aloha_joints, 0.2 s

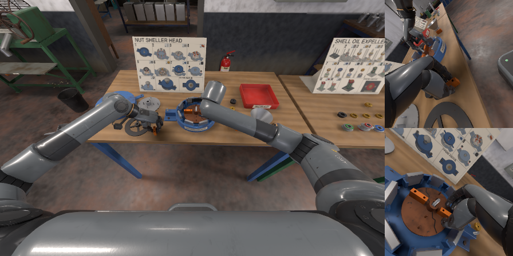R joints 44 39 -56 106 24 -80 68, 603 -63 54, 0 0 -100, 100 -1 0, 33, tips 16 23 124, 26 72 125, 6 73 124, -13 41 66. L joints 20 61 -28 115 87 -65 -42, 495 191 18, 1 -1 -100, -20 98 -1, 8, tips 17 -33 123, 24 -58 125, 6 -58 125, -14 -42 56. Torso joints 627. Base. Head 0 54. Camera 123 0 552, 58 0 -81, 0 -100 0
[0.349, 1.068, -0.497, 2.005, 1.521, -1.132, -0.725, 0.09, 0.017, -0.033, 0.123, 0.024, -0.058, 0.125, 0.006, -0.058, 0.125, -0.014, -0.042, 0.056, 0.769, 0.672, -0.974, 1.850, 0.421, -1.397, 1.184, 0.34, 0.016, 0.023, 0.124, 0.026, 0.072, 0.125, 0.006, 0.073, 0.124, -0.013, 0.041, 0.066, 0.627, 0.000, 0.000, 0.000, 0.001, 0.948]

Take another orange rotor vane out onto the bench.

[0.354, 1.076, -0.488, 2.015, 1.529, -1.141, -0.715, 0.11, 0.017, -0.032, 0.123, 0.024, -0.060, 0.125, 0.006, -0.060, 0.125, -0.013, -0.042, 0.057, 0.754, 0.665, -0.987, 1.833, 0.398, -1.373, 1.190, 0.13, 0.016, 0.034, 0.124, 0.025, 0.060, 0.125, 0.006, 0.061, 0.124, -0.013, 0.041, 0.066, 0.627, 0.000, 0.000, 0.000, 0.003, 0.947]
